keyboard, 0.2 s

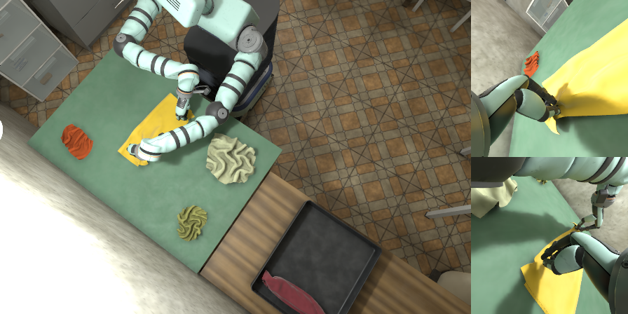R -220 1207 485, 1 100 2, -50 3 -86, 0, tips 12 41 101, 19 48 105, 3 45 105. L -396 1206 317, -2 100 -7, 95 0 -30, 0, tips 13 -28 104, 18 -40 105, 3 -40 105. Base. Camera 1245, -1 97 25, 100 1 0

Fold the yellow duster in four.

R> f1 s1 z16 thumb -1 -20 3 index 1 13 2 middle -1 10 1
